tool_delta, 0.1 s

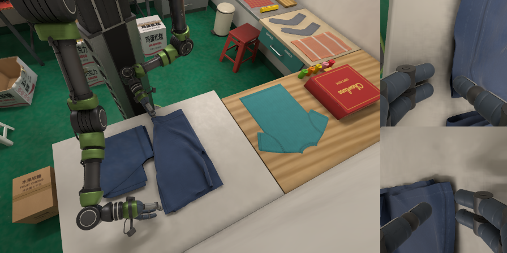R -100 810 63, 69 72 3, -68 67 -29, 23, tips 0 -21 146, 12 20 147, -12 20 147. L -165 833 552, 41 83 -37, 42 -53 -73, 19, tips 0 18 145, 12 -18 147, -12 -17 147. Base. Camera 865, 4 87 50, 100 -5 0

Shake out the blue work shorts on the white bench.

R496481479490505496509t500495500i500505500m500506500 L506500486507499500499t500499500i500500500m500500500 B500500500
